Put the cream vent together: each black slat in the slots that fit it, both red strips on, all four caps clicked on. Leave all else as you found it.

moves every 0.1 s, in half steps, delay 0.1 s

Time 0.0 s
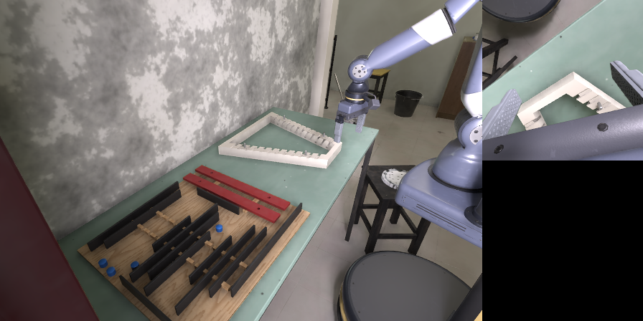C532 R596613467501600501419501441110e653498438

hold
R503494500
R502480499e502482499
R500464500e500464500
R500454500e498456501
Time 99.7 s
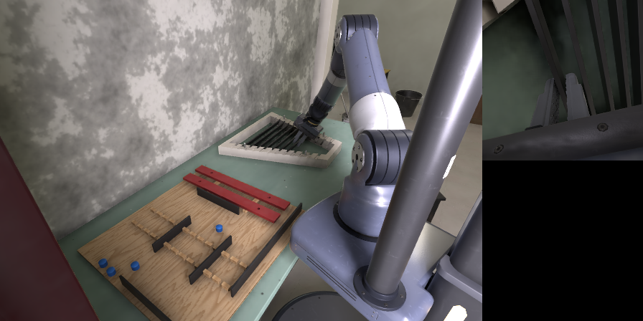C532 R562647518466591524426458552012e582527451

R513440474500498500508
R495444455500492497500
R474456439501486494500
R453472425501482494500
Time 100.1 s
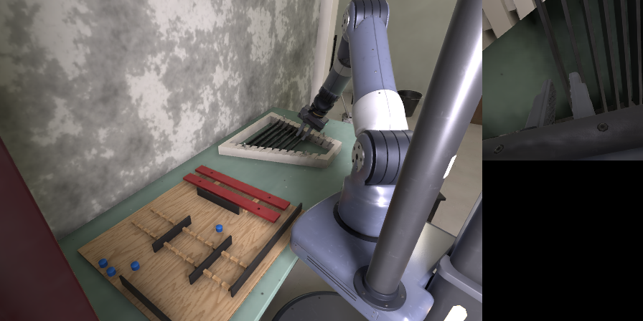C532 R563635510466591523423459549020e581514441

R438486419501480494500
R431494417501478494500
R431496417499478493500
R433498416501478492500
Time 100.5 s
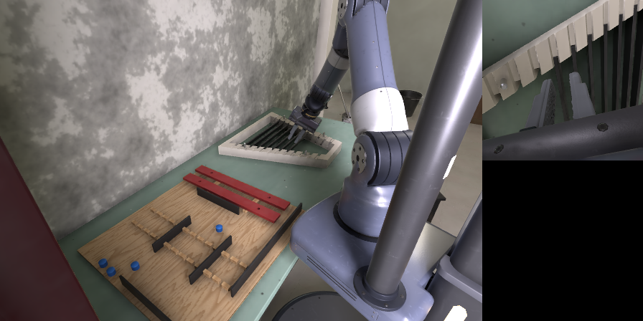C532 R552632495467592520416462538020e576508435

R433500416502478493500
R431500414501478494500
R431498414501478494500
R434498414501476494500
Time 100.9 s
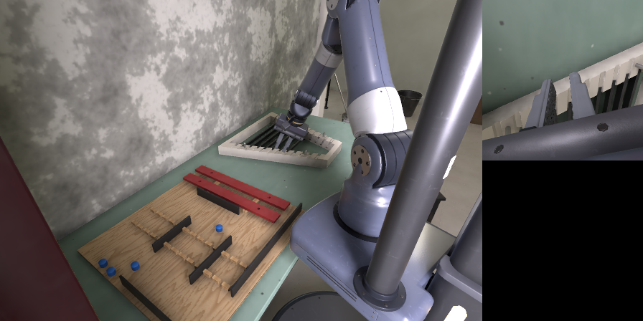C532 R535632475470594515408467521020e564502425

R436498413499478493500
R437498412499478493500
R436498410499478493500
R436498410501478494500
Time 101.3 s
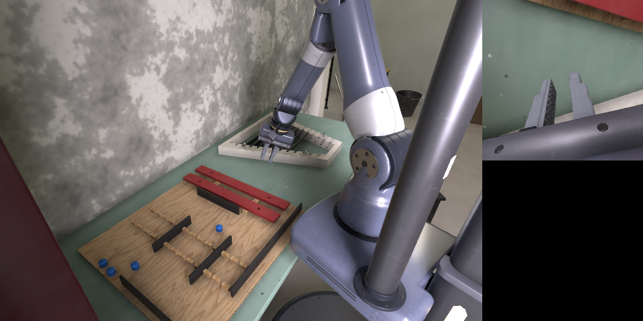C532 R523631458472595511404472507020e557499418

R439498411501478494500
R441498409501478494500
R439496408499476493500
R441498409499476493500
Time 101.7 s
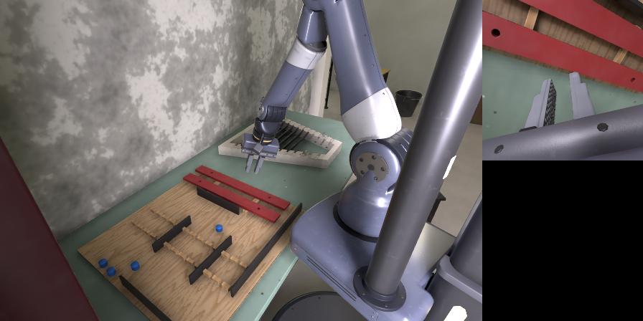C532 R509631439476597508403476491020e549498408

R442498411501478494500
R442498408501478494500
R442496408499478493500
R445496408499478493500
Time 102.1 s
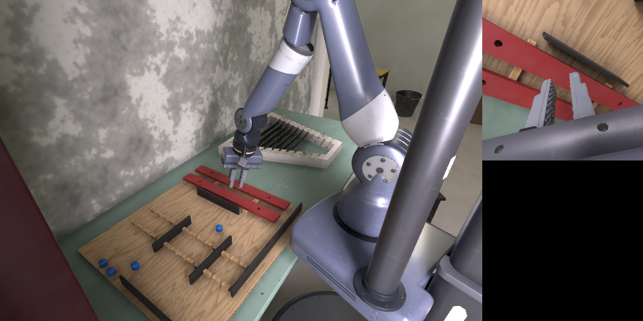C532 R496631420480598505405482474020e541497398

R444496407501478494500
R446498407501478494500
R446498407498478494500
R446496407498478494500
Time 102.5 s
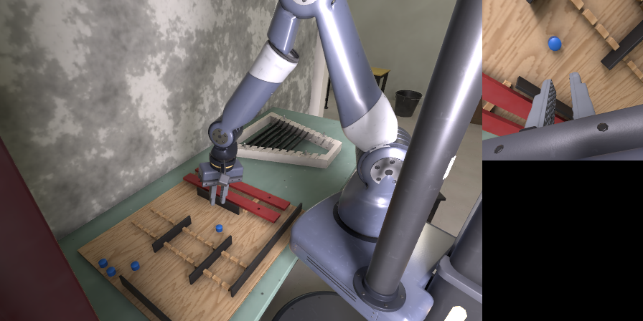C532 R484630400485599503410487459020e534499387

R448496409501478494500
R449496407501478494500
R451498406499478493500
R450496405499478493500
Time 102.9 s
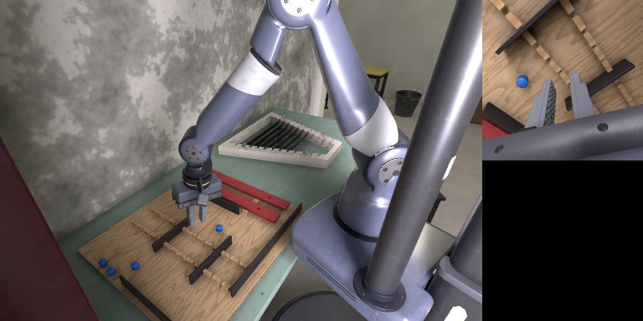C532 R471630377490599501418492443020e526503374

R450496405499478493500
R451498406499478496500
R453500409499478496500
R455502411501478494500
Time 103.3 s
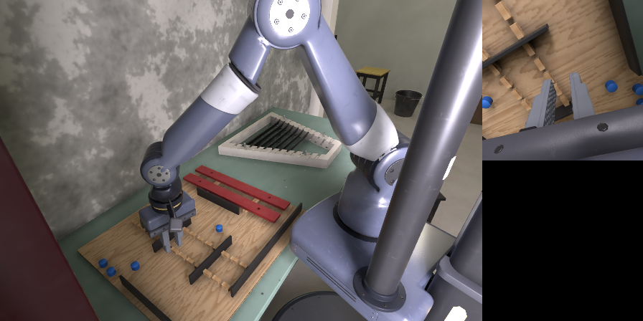C532 R461630359494600501427496432020e521507367

R458510418501480494500
R466524432499484496500
R473536447499488496500
R485536471
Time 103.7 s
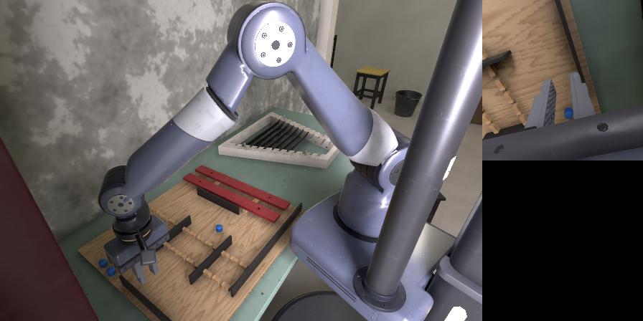C532 R452633342499600501438500422020e514516357

R495530491498498501500
R502518499
hold
R501498502
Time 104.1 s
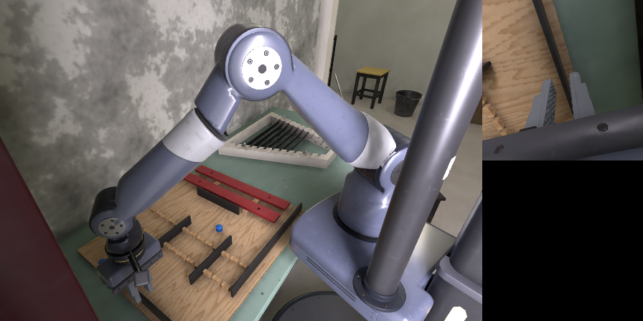C532 R450639338500600500440500420020e510522355

hold
hold
hold
R502498503
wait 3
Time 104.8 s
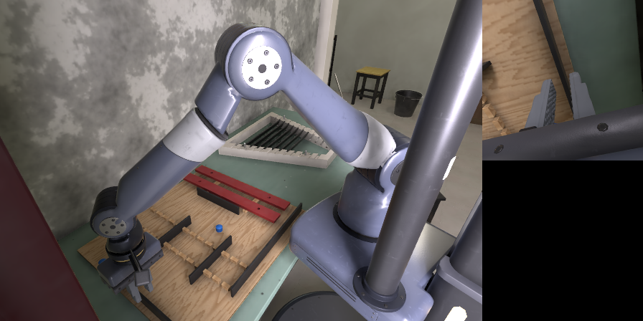C532 R450639338499600500440500420020e510521355

R504510502502500499500
R506522501
R503530500
R501530502
R501526502
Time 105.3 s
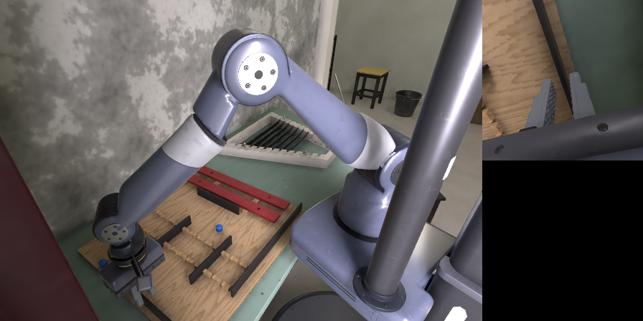C532 R451643338500600501440501420020e508524354

R503520500
R503510500
hold
hold
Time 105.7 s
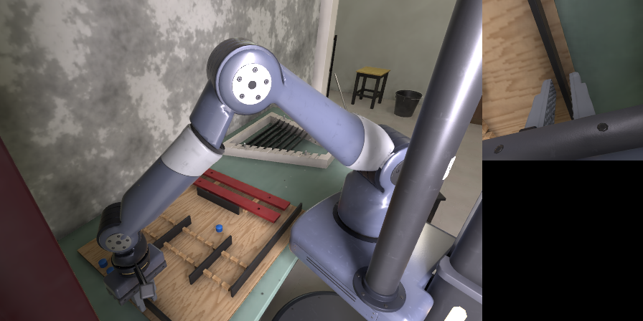C532 R451648338500600501440501420020e506527354

R500498500500498500480
hold
R501500502500500500500
hold
hold
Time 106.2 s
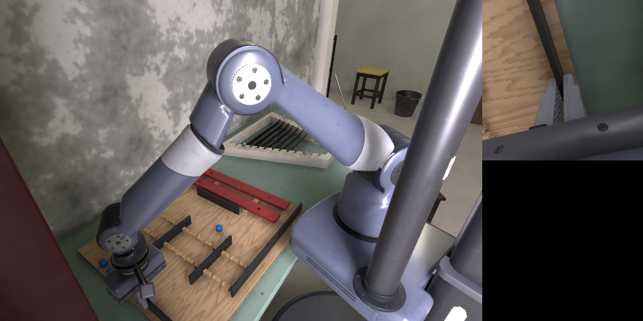C532 R450648338500600501440501420006e506527354

hold
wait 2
R503482500
R503462500
R501442502
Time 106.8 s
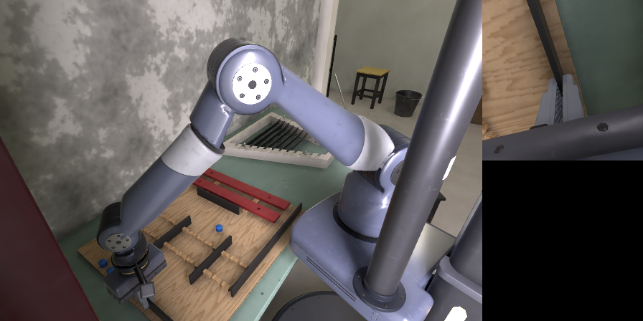C532 R451647338500600501440501420005e507526354

R506432508500502500500
R516430526500506503500
R526438548500510503500
R535454569500514503500
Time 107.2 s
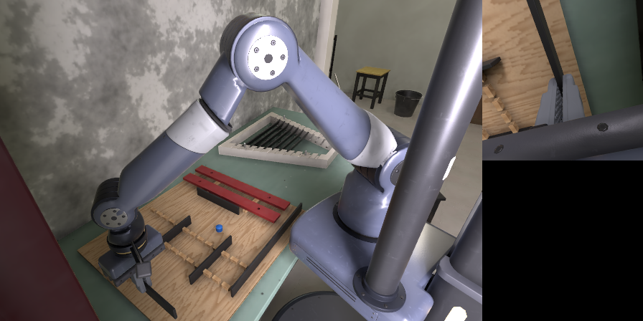C532 R452634340499600501439500421005e513517357

R542474584499518506500
R548488595501522507500
R551494600501524507500
R553498598501522507500
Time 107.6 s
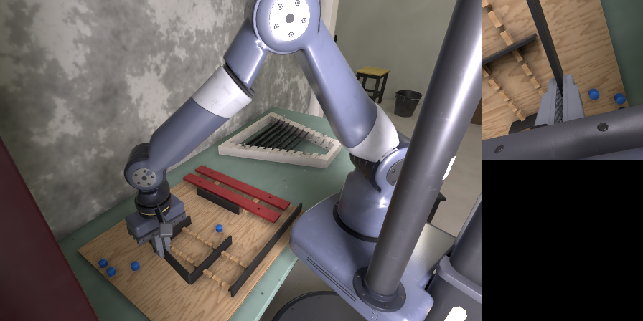C532 R460627358495600501429497430005e522507366

R554498600499522506500
R555498602499522506500
R556498599501524507500
R557500598501524507500
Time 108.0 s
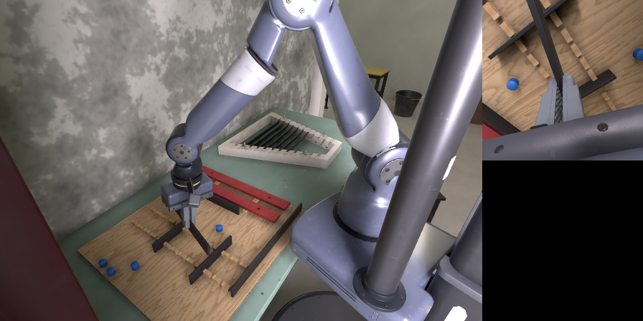C532 R471627379490600501418493443005e529501377

R559500599502524506500
R559498599502522506500
R560498598501522507500
R562498597501522507500
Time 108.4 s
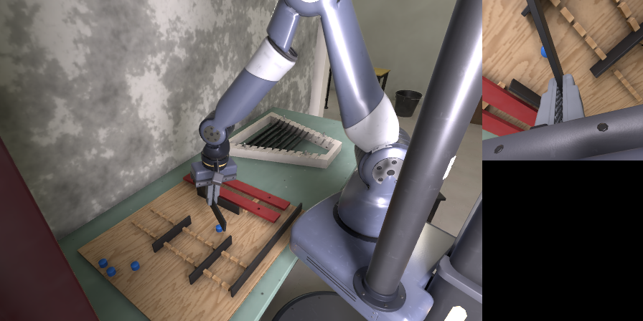C532 R484626400486599503410488458005e537497386

R563498595501524507500
R565498594501524507500
R565498594501522507500
R565498594501522507500
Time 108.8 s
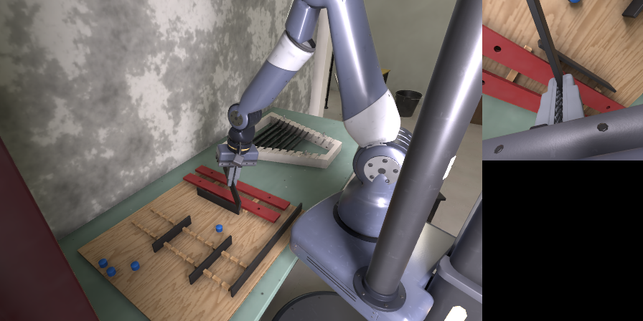C532 R497626421481598505405483474005e545495396

R569498593501524507500
R571498592501524507500
R571498592501524507500
R571498592499524506500
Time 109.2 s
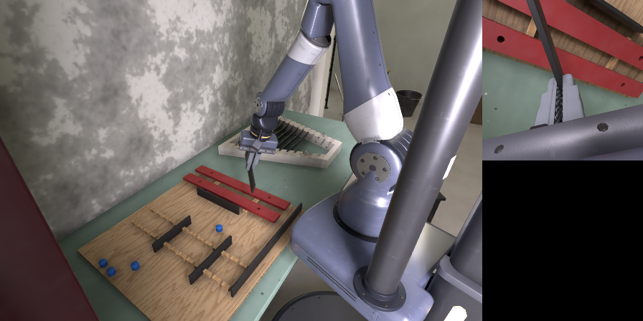C532 R511626440476597509403477491005e553495405

R572500591499522506500
R571500586501522507500
R574498587501524507500
R579496586501524507500
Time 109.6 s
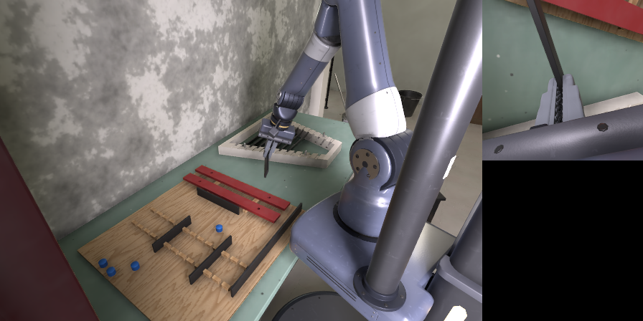C532 R529626462473595513405471510005e564497416

R579498583501522507500
R579498580501522507500
R579498580501524504500
R584498579499524506500
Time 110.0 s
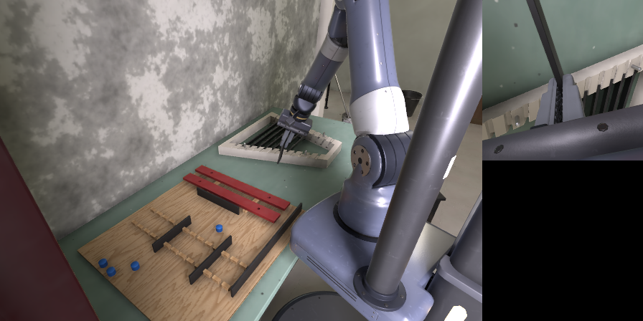C532 R543626478470594517409467524005e571499422

R582498578501524507500
R584498576501524507500
R581500573501522507500
R576508570501520507500
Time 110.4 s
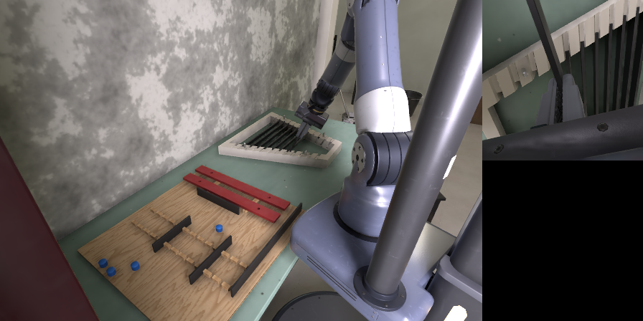C532 R563626497469592523417462542005e582505432

R562518565501520504500
R538536554500514503500
R514548540501508502500
R496546524501504502500
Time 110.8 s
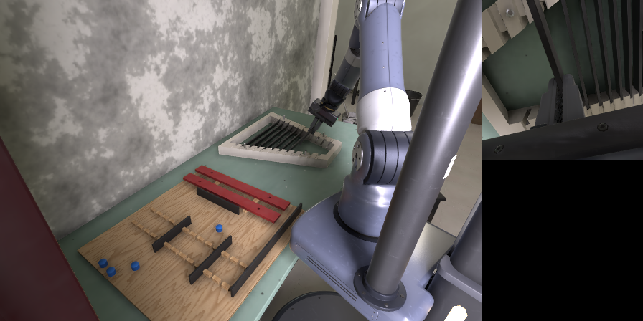C532 R574632510468591526425459551005e588514441

R489532512
R492516503
hold
hold
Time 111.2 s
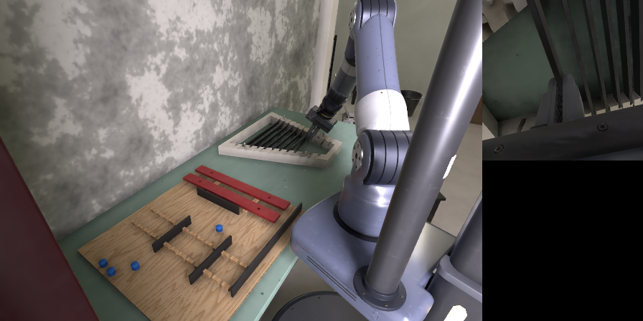C532 R573638513468591527425459552005e587518444

hold
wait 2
R499498496
hold
hold
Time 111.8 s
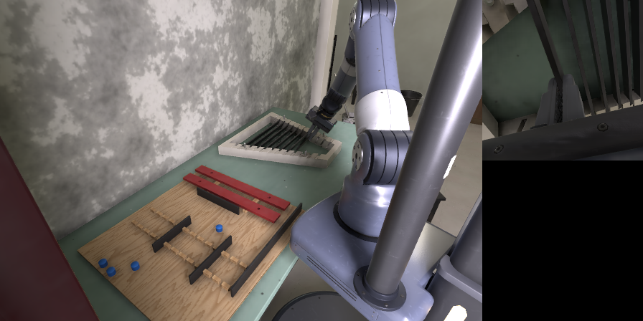C532 R573638512468591527425459552005e587518444

hold
R497504500
R494510502500502500500
R492514503
R494512502
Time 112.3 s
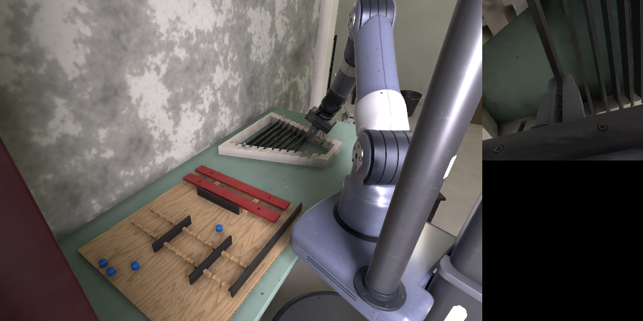C532 R572639513468591527426459552005e587518444

R494508499
R496506498
R496508498
R496510501
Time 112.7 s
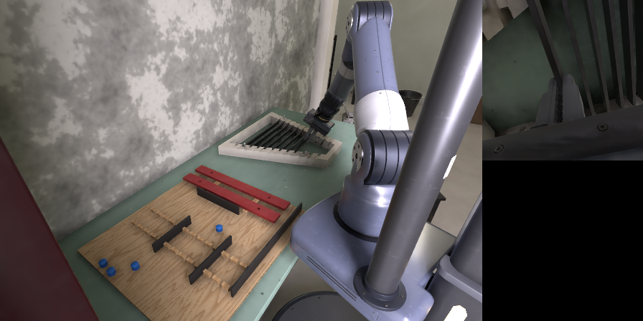C532 R571641513469591527426459553005e586520446

R495514504498500501500
R494516505497498502500
R494518505497498502500
R492518503497498502500
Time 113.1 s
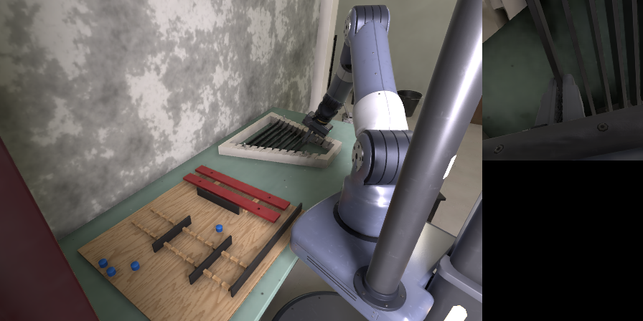C532 R570645514467591525426459553005e586524449

R492514503
R494510502
R498504501
R500500500
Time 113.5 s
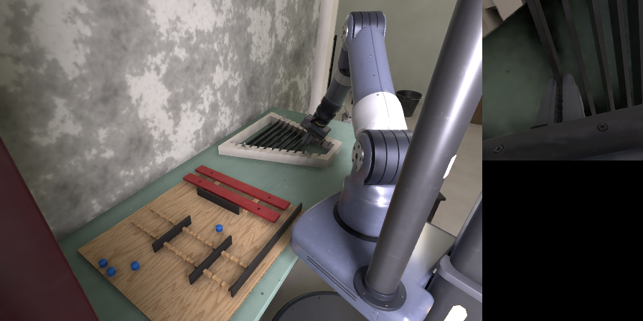C532 R568648515466591524426459553005e585526450

hold
hold
R500498500498500501510
R500498500498500501507
hold
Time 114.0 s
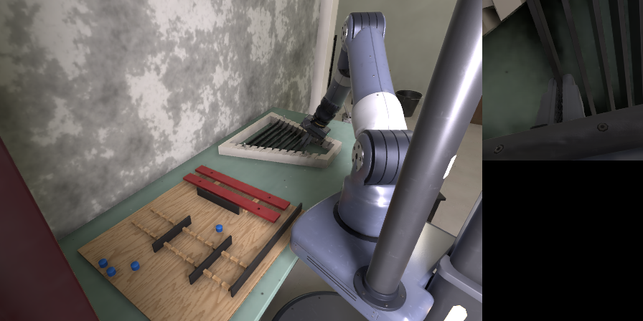C532 R568648515466591524426459553008e585526450

hold
hold
R500500497
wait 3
R506482495
R511466488
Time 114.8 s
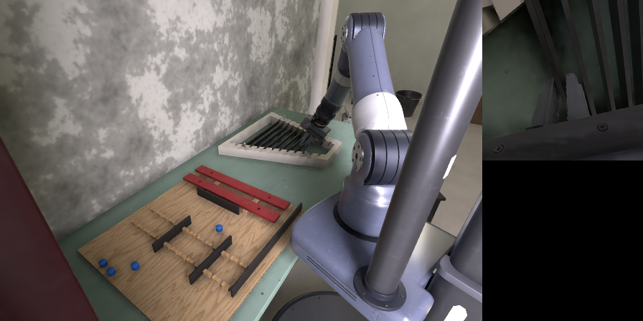C532 R568648515466591523426459553012e585526451

R515448480502498499500
R512442473502494499503
R491446456502486496500
R465456441501476492500
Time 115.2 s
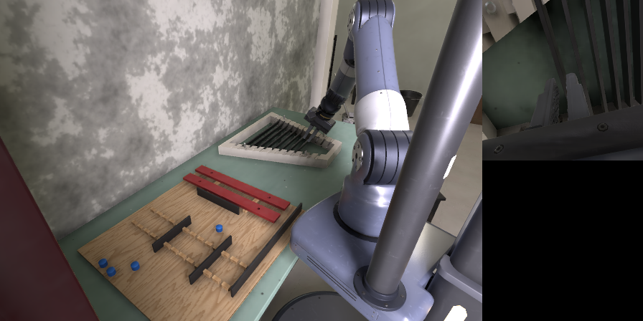C532 R571637510466591523424459550015e587518445

R444472432501470492500
R434484430501468492500
R428494429501466489500
R424496427501464489500
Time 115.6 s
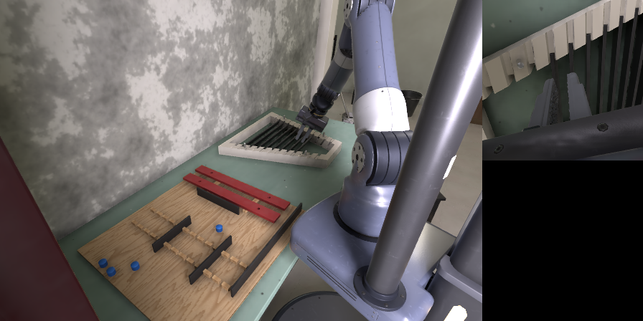C532 R559632496468593517412464531015e580509436

R424498427501464489500
R424498427501464489500
R423496426501464489500
R424496427501464489500
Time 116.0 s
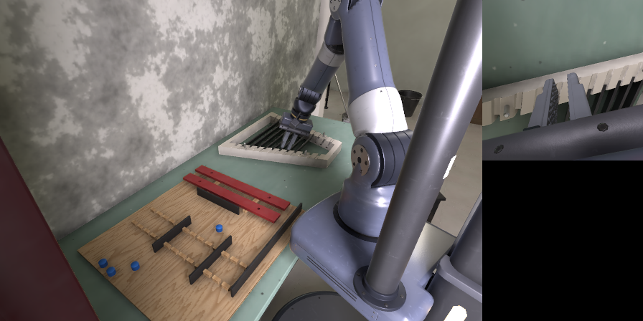C532 R542631480473596510404472506015e570505430

R424498427501464489500
R425496429501464489500
R425496429500464490500
R425496429501464492500
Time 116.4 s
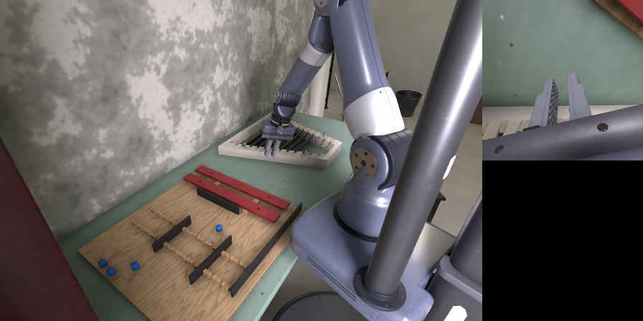C532 R526631465480598505404481479015e559502422

R428498429503464490500
R427496428501464489500
R427496431501466489500
R427496431500464490500
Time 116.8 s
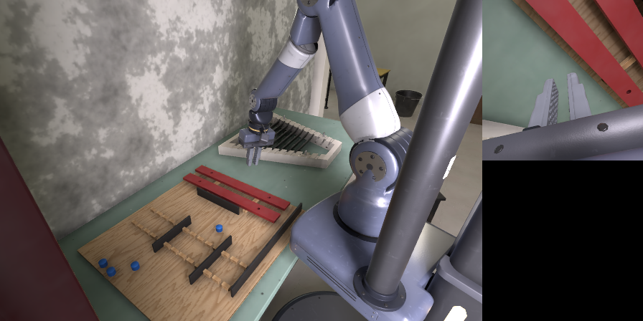C532 R510630450487599502412489454015e549501414

R427498431500464490500
R427498431503464490500
R432502434503468490500
R439510439501470492500
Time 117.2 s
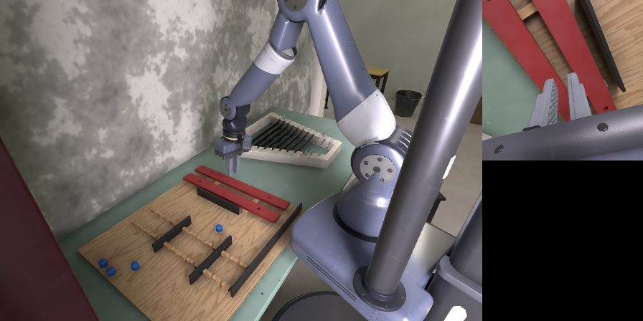C532 R494630435495600501427497432015e539502407

R446524448499472493500
R455534459501478494500
R474536477500488497500
R493530491
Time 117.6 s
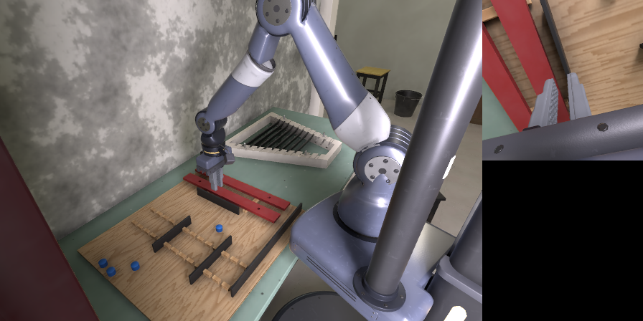C532 R482637425501600501441501419015e526508402

R502516499498498501500
R503504500
R503500500500500500500
hold
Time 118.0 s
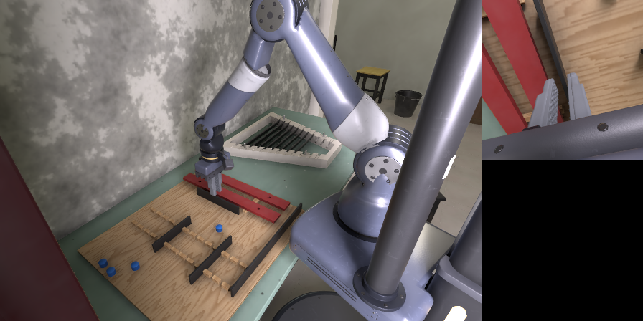C532 R482639424500600501441501419015e525510403

hold
hold
hold
R504498502
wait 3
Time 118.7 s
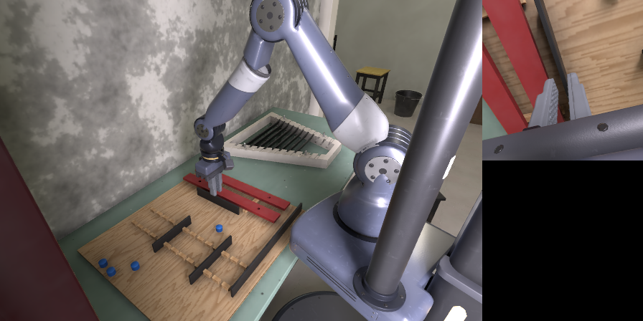C532 R482639425501600501441501419015e525510403

R504510499
R504522499
R504528499
R503528500
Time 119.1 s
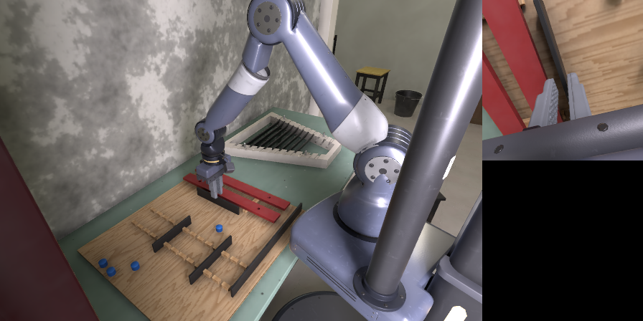C532 R483643424501600501441501419015e523512404

R503526500
R500520500
R502510499
R503502500
